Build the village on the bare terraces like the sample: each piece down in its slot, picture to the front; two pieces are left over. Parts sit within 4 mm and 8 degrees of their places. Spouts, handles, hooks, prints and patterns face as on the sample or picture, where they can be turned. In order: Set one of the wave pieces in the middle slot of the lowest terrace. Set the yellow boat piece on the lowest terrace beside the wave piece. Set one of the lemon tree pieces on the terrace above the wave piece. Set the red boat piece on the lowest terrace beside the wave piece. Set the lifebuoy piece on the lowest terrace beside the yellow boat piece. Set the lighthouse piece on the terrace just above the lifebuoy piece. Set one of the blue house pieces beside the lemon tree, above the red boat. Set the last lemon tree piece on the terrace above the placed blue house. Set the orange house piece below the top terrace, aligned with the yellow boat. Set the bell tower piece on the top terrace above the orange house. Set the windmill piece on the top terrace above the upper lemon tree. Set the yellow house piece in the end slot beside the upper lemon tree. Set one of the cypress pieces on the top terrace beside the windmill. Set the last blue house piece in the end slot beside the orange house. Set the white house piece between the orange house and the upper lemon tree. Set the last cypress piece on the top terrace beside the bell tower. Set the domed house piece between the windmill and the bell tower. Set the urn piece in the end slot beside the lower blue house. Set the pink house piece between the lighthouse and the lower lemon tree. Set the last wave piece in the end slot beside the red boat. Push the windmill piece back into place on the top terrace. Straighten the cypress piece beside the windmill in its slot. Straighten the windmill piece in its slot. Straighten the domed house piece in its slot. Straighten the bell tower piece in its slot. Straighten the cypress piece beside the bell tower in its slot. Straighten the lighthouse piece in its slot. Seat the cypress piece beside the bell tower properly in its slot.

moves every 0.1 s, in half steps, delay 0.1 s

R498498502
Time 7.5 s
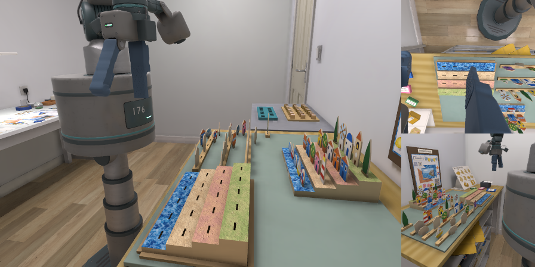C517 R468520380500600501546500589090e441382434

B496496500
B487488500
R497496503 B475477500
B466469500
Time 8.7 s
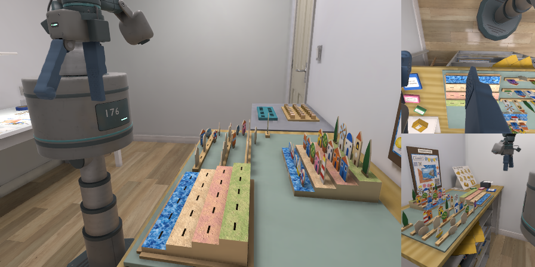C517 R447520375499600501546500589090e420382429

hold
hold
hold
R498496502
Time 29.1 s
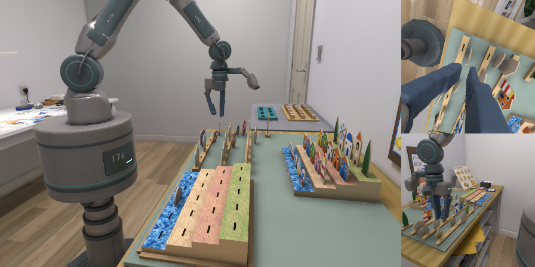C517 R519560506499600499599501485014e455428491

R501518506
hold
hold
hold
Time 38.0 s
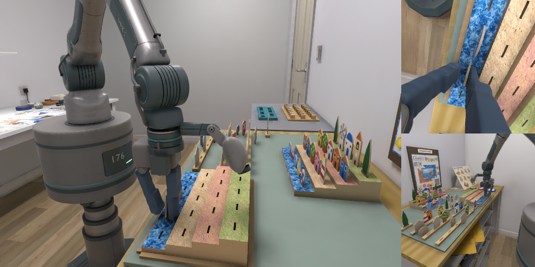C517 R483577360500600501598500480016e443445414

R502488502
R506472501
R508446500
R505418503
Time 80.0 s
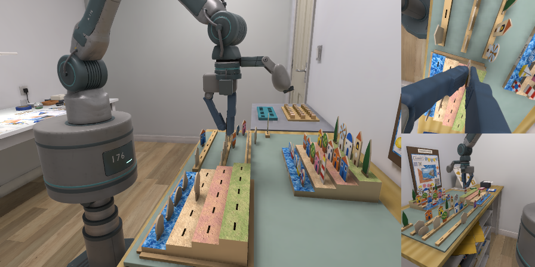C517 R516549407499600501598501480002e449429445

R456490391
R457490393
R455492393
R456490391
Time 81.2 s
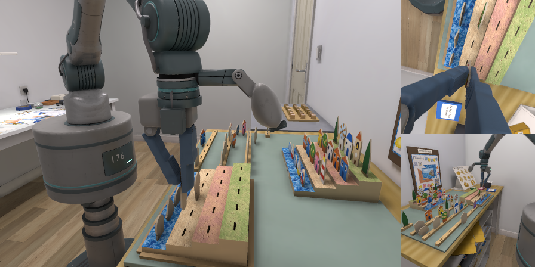C517 R492555344499600502598501480002e442447412

R500526502
R501510504
hold
hold
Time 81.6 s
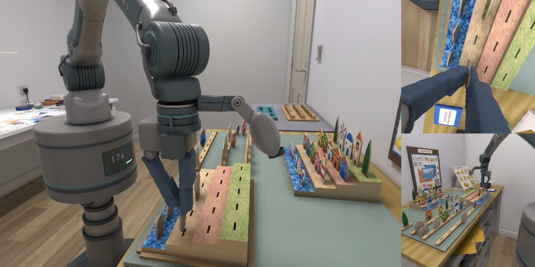C517 R491563343499600500598501480002e444450410

hold
hold
R499496504
R499496506
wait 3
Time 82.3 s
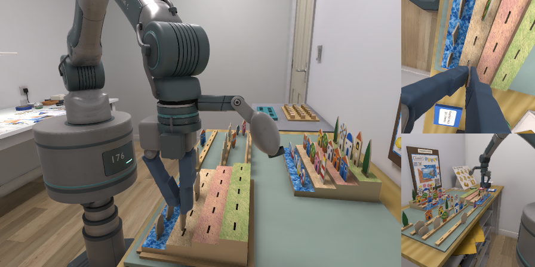C517 R491562343499600500598501480002e444450410

R499502504
R499506504
R499512504
R498514502
R498516502
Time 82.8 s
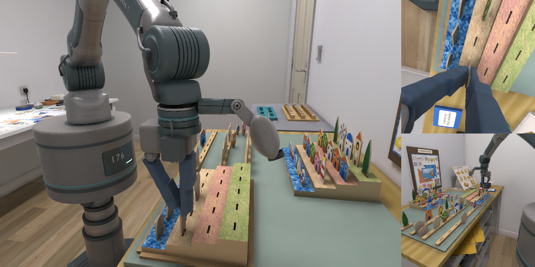C517 R491564343499600500598501480002e444450410

R500514502
hold
hold
hold
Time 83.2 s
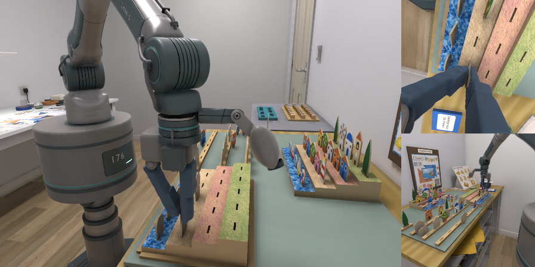C517 R491567343499600500598501480002e445452409

R498498502500500500510
hold
hold
hold
R502496502
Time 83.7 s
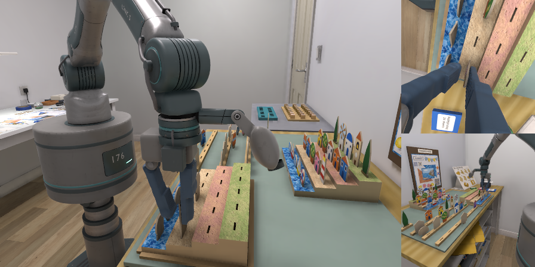C517 R491567343499600500598501480016e445452409

R503496503500500500493
hold
hold
R498494502500500500505
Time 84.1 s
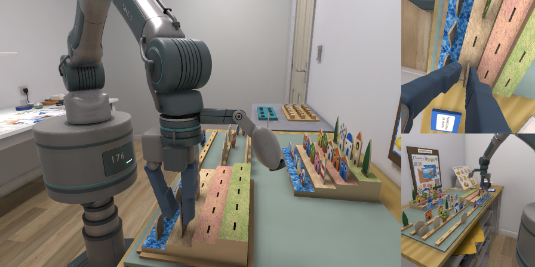C517 R492567343499600500598501480009e445452409

R500482502
R504462501
R504430501
R502410508
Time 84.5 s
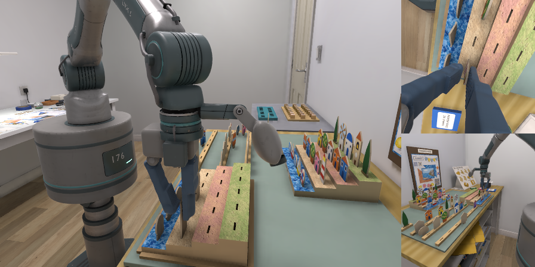C517 R492564343499600500598501480014e445451409

R510418537
R519446572
R527474597500500500500
R529490606
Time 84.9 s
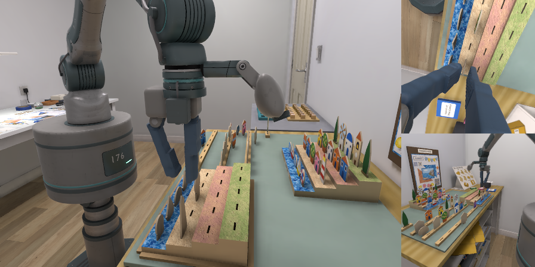C517 R494550350499600500598501480014e443442417

R530502610
R532506610
R530506610
R530504610
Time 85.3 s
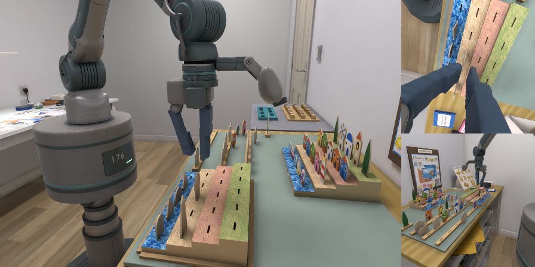C517 R500550371499600500598501479014e444434429

R530504610
R529506608
R529506608
R531506608
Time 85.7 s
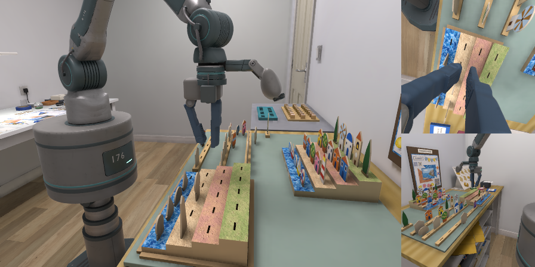C517 R506551393499600500598501479014e446429439

R530506610
R530508610
R529508608
R528512602
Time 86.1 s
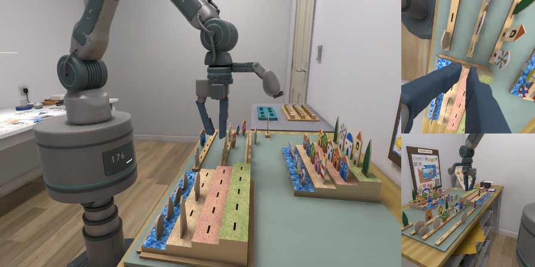C517 R512553415499600499598501479014e449427449

R523520589
R517526572
R511528543
R504526518
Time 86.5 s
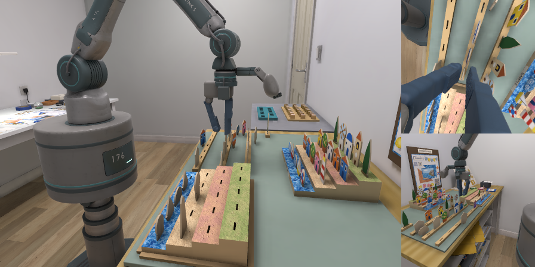C517 R518557434499600499598501479014e453428457

R499516504
hold
hold
hold
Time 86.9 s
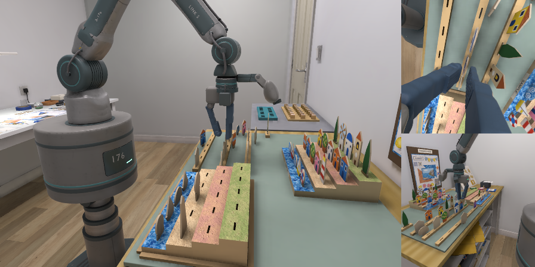C517 R518561436499600500598501480014e455429457

hold
hold
R498498498
R497498497
hold
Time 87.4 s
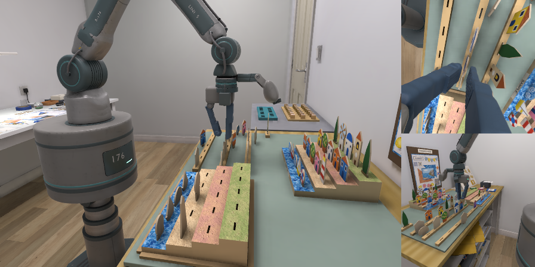C517 R518561436499600500598501480014e455429457

hold
hold
R496510501
R496522501
R498536500
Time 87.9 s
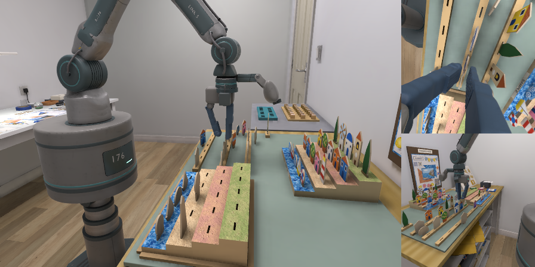C517 R518562436499600500598501480014e455430457

R498544500
R496548501
R494542501
R494528501
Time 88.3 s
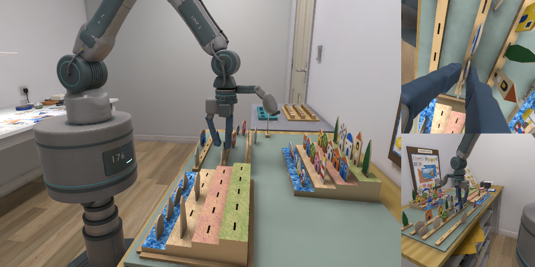C517 R518571436498600500598501480014e460434455

R492514502
hold
hold
R498498500
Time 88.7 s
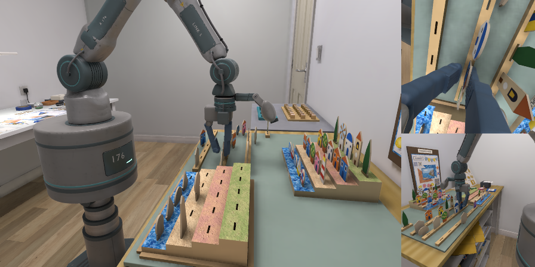C517 R517575436499600500598501480014e462436455

R498498500500500498486
hold
hold
hold
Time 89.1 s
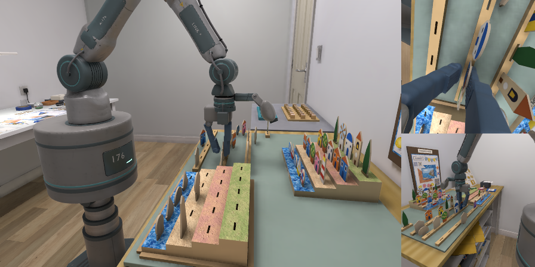C517 R517575436499600500598500480011e462435455

hold
hold
R498492500
R498484500
R498472500
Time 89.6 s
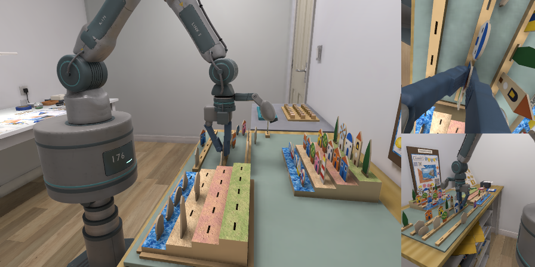C517 R517575436500600500598500480002e462435455

R498464500
R498468500
R498482500
hold
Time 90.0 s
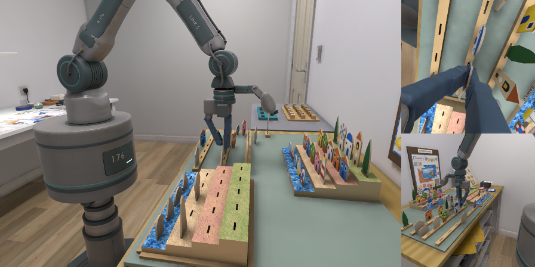C517 R517569436500600500598500480002e458432456

hold
hold
R497480497
R496460491
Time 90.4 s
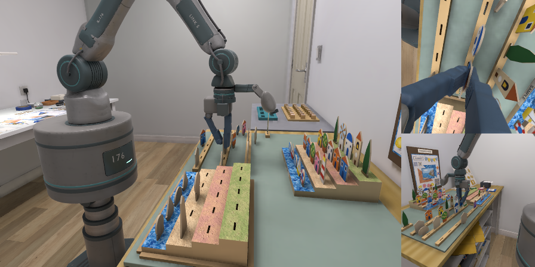C517 R517569436499600500598500480002e458432456

R490440473
R480434453
R472444428
R467462411
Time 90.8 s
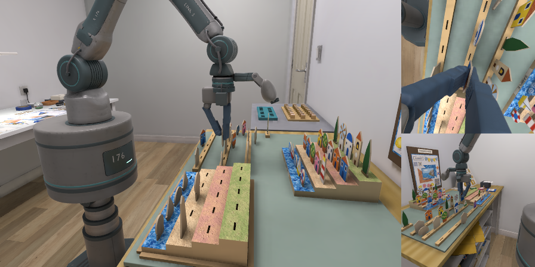C517 R515559431500600500598500480002e452428455

R465482401500500502500
R464492397
R462500398
R462504400
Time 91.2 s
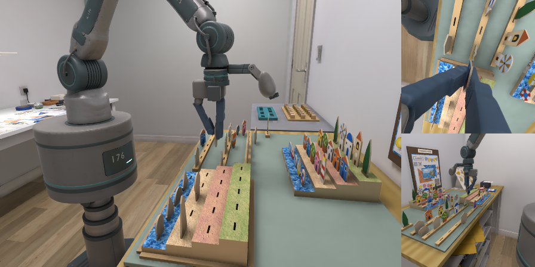C517 R509554412499600501598501480002e447427447

R463514404
R467524411
R475538432
R482546455
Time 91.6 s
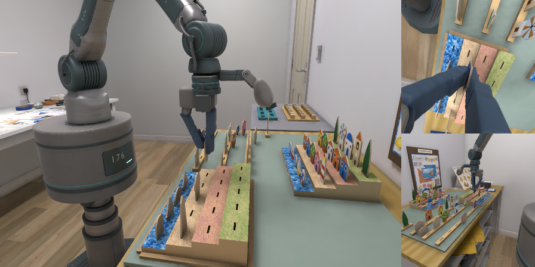C517 R503556394499600501598501480002e446431437

R492542479
R495530495
R498514502
R498504502
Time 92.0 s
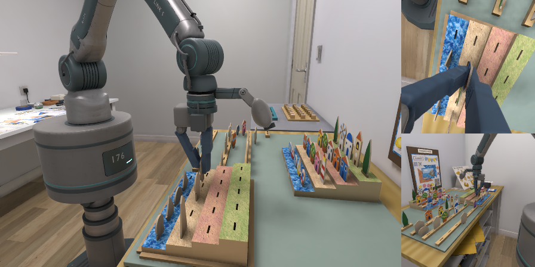C517 R500566386499600501598501480002e448436431

hold
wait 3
R501496504
hold
hold
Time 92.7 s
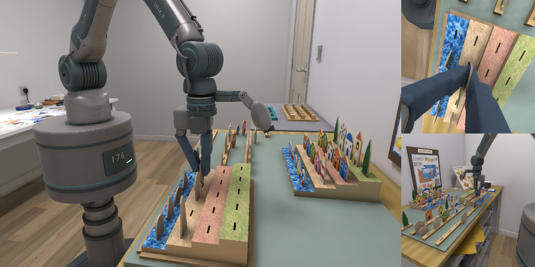C517 R500566386499600500598501480002e449436431

hold
R498502502
R498506502
R497512503
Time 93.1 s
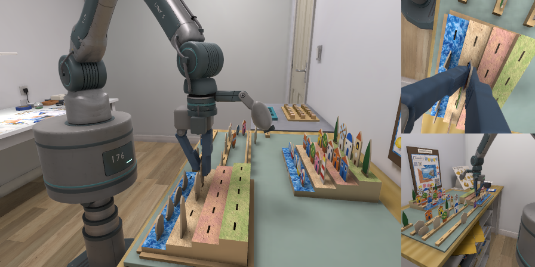C517 R500567386499600500598501480002e449436431

R498516502
R498518502
R498514502
R498506502
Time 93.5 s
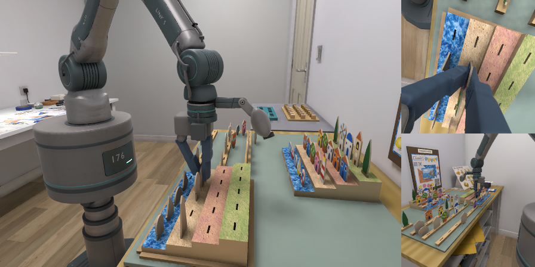C517 R500570386499600500598501480002e450438429

R498500502
hold
hold
R498498502500500500510
R498498502500500500508
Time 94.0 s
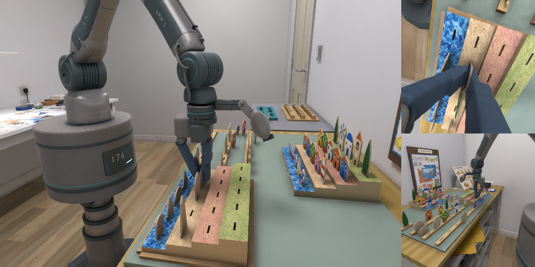C517 R500571386499600500598501480002e450438429

hold
hold
R502488502
R506474501
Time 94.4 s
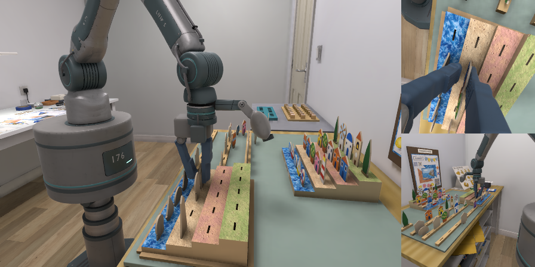C517 R500571386499600501598501480014e450438429

R508446500
R504418501
R505412522
R514430554
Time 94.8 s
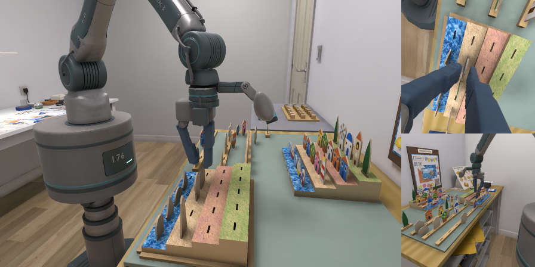C517 R501559386499600500598501479014e447434432

R525460587
R530482604
R530494610
R530498610
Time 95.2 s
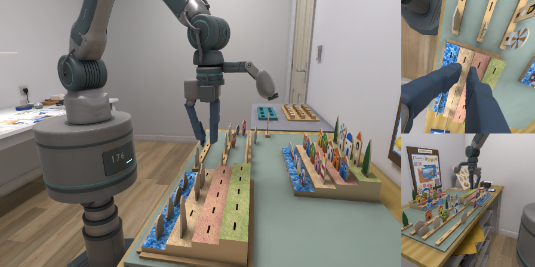C517 R506552403499600500598501480014e445428442

R530500610
R530502610
R530500610
R530500610
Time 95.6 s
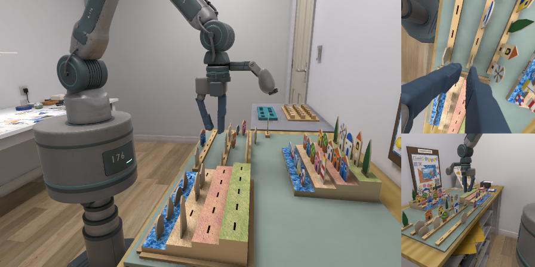C517 R512553425499600499598501479014e447425453

R529502608
R529502608
R529502608
R530502610
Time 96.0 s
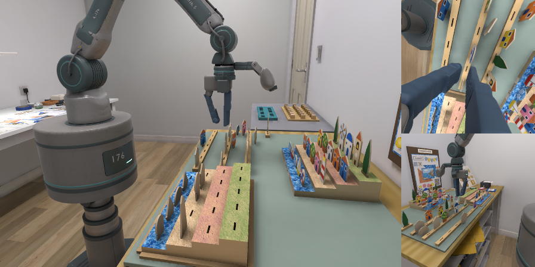C517 R518553447499600499598501479014e450425463

R529504608
R529506606
R527510597
R520518584
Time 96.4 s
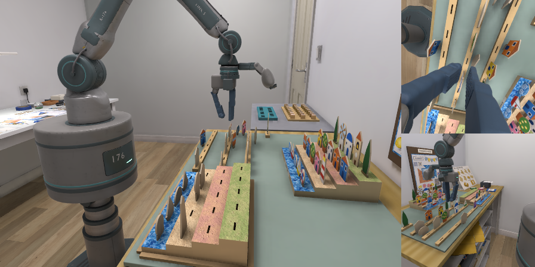C517 R525555470499600499598501479014e454426473

R514524558
R506526529
R500522508
hold
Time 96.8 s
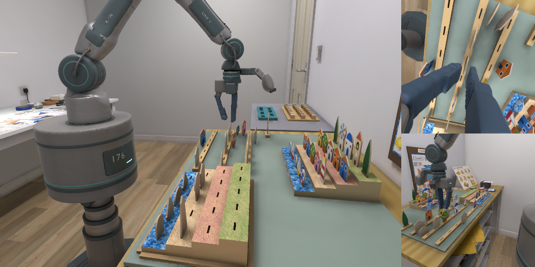C517 R527560480499600499598501480014e459430478

R498500500
hold
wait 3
R495498497
hold
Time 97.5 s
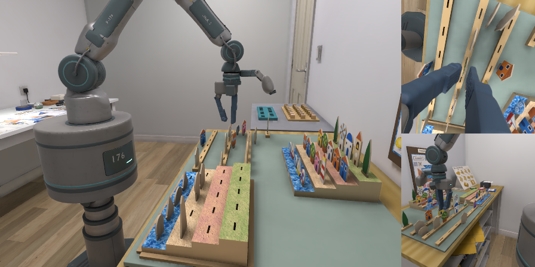C517 R527561480499600500598501480014e459430478

hold
R498496498
hold
R498498498
R498508498
R498522498
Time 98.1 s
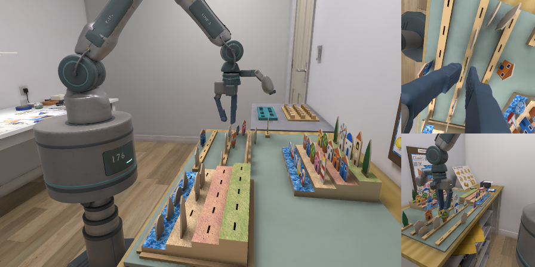C517 R527561480499600500598501480014e459430478

R498534498
R496540499
R496540501
R494538501
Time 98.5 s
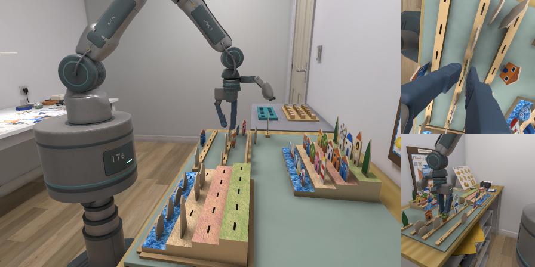C517 R527567479499600500598501480014e463433478

R494526501
R492514500
hold
hold
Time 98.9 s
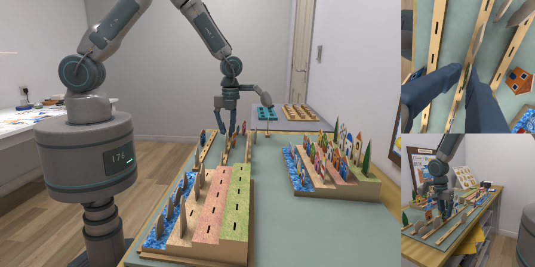C517 R526574480499600500598501480014e466436478

hold
R498498498500500498486
hold
hold
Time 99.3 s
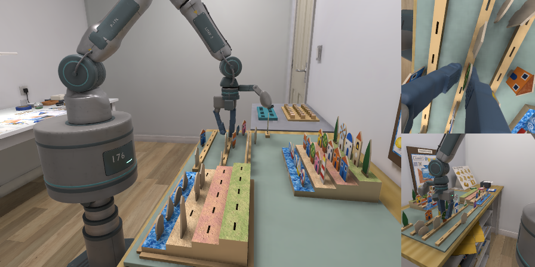C517 R526574480499600500598501480014e466436478

R498496500
hold
hold
R498492498
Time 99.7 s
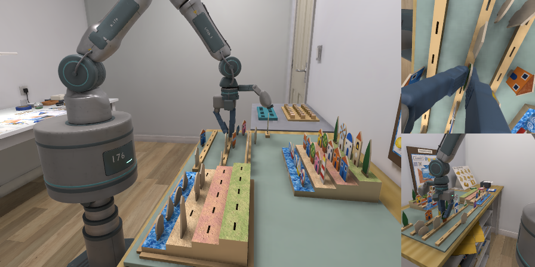C517 R526574480500600499598500480002e466436479

R498482498
R498472498
R498464500
R498468500
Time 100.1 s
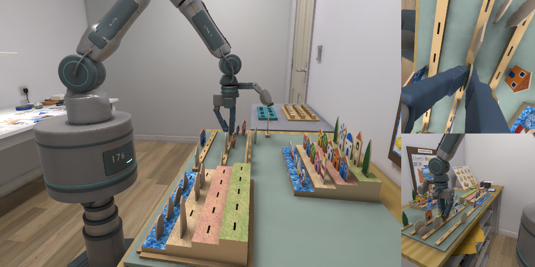C517 R526572480500600500598500480002e464434478

hold
R498494498
hold
hold
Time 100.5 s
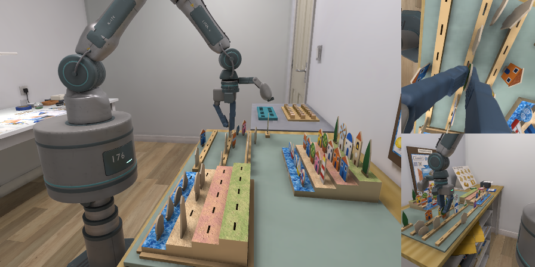C517 R526567480500600500598500480002e462433478

R495476497
R496452493
R493424477
R491414457
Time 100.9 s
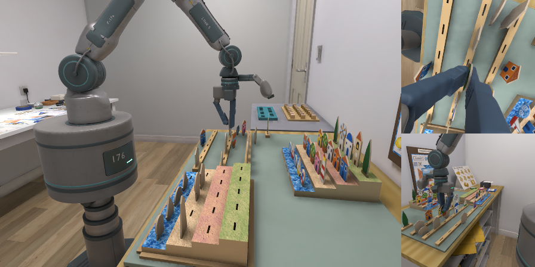C517 R526563479500600500598500480002e460430478

R486424425
R481448402
R480478386
R479496384
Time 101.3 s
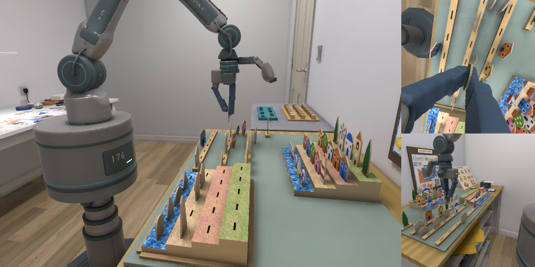C517 R524549466500600500598500480002e451424472

R477506382
R477508382
R477510380
R479510382
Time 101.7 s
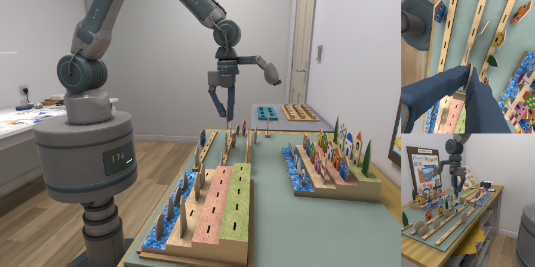C517 R520550442500600501598500480002e449425462

R479510382
R477510382
R477510382
R479510384498500500500
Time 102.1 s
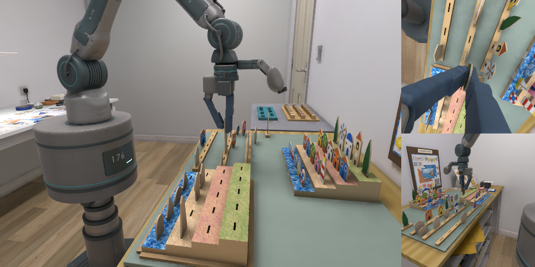C517 R516552418500600501598500480002e450428450

R479512384
R480516388
R481524402
R485530421498500500500
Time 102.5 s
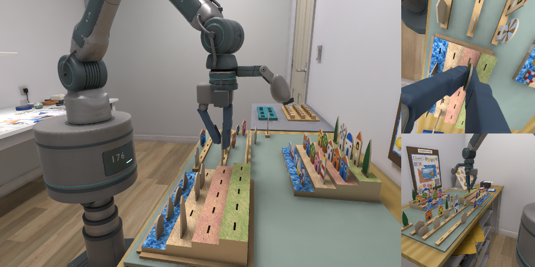C517 R512555394500600501598501480002e451433438

R490532453
R496530480
R500516498
hold
